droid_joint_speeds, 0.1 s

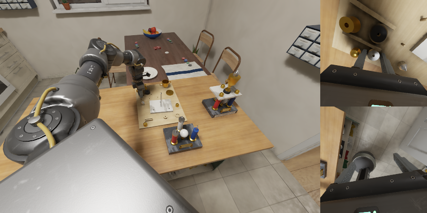R joints 127 40 -129 101 -72 25 145, 528 -352 265, 0 0 -100, 0 -100 0, 110. L joints 89 53 -125 56 -59 19 -105, 530 608 22, 0 0 -100, -39 -92 0, 40. Torso joints 762. Base. Head 41 48. Camera 110 52 636, 51 44 -74, 65 -76 0

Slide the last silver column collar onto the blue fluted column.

[0.00, 0.00, 0.00, -0.01, 0.00, 0.00, 0.00, 0.00, 0.00, -0.04, -0.01, -0.06, -0.02, 0.04, -0.01, 0.70, 0.000, 0.000, 0.000, 0.00, 0.00, 0.00]
